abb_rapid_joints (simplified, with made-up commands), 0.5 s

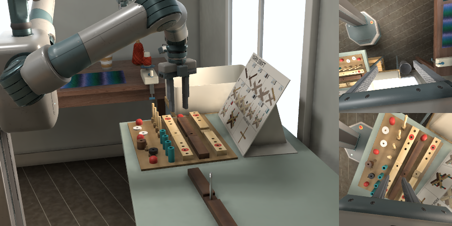R joints 119 14 -118 103 -65 66 -32, 555 -18 143, 0 0 -100, 95 31 0, 44. L joints 2 118 13 103 121 -97 18, 425 541 345, 0 0 -100, 0 100 0, 128. Torso joints 624. Base. Camera 267 -1494 673, 16 93 -34, 98 -18 -4
T_ROB_R: MoveAbsJ [118.7,14.2,-118.4,102.7,-64.9,65.8,-32.1], v10, fine, tool0;
T_ROB_R: g_MoveTo 44.3;
T_ROB_L: MoveAbsJ [1.7,118.1,13.3,103.0,120.9,-96.8,17.9], v10, fine, tool0;
T_ROB_L: g_MoveTo 128.0;
Set_torso [624.2];
Set_base [0.0,0.0,0.0];

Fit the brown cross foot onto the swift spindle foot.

T_ROB_R: MoveAbsJ [112.7,13.4,-124.2,95.7,-68.0,61.1,-20.8], v200, fine, tool0;
T_ROB_L: MoveAbsJ [1.8,118.1,13.3,102.9,120.9,-96.9,17.8], v10, fine, tool0;
Set_base [0.0,-0.2,0.0];
